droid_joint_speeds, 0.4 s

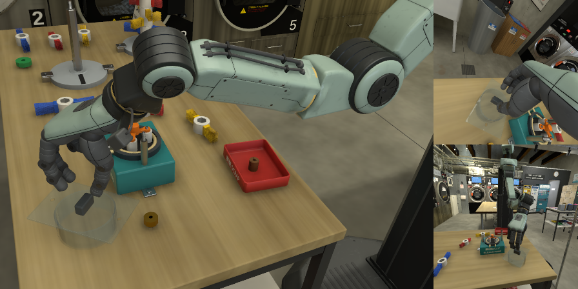R joints -1 37 70 -25 -77 40, 808 -61 106, 3 -3 -100, 77 -64 4, 35, tips 19 29 149, 31 83 150, 8 83 150, -13 48 79. Torso joints 650. Camera 837 472 567, -35 -72 -59, -92 39 8

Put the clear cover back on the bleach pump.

[0.00, -0.04, -0.17, -0.03, 0.19, 0.10, 0.70, 0.000, 0.000, 0.000, 0.000, 0.000, 0.000, 0.000, 0.000, 0.000, 0.000, 0.000, 0.000, 0.000]
